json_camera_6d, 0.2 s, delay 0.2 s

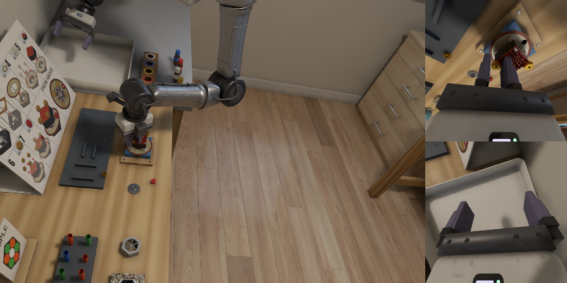R -506 -365 1199, -40 92 -3, -90 -40 -20, 94. L -244 -9 1022, -24 66 72, 76 -33 56, 21. Base. Camera 1657, 23 -66 -71
{"right": {"position": [-0.506, -0.365, 1.199], "rotation": [0.195, 0.056, -0.979, -0.896, -0.395, -0.201], "gripper": 0.094}, "left": {"position": [-0.244, -0.009, 1.022], "rotation": [-0.607, -0.674, 0.420, 0.759, -0.335, 0.559], "gripper": 0.021}, "base": [0.000, 0.000, 0.000]}

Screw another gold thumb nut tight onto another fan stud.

{"right": {"position": [-0.506, -0.365, 1.199], "rotation": [0.195, 0.056, -0.979, -0.897, -0.395, -0.201], "gripper": 0.094}, "left": {"position": [-0.245, -0.009, 1.022], "rotation": [-0.969, -0.098, -0.228, -0.081, -0.745, 0.662], "gripper": 0.017}, "base": [0.000, 0.000, 0.000]}
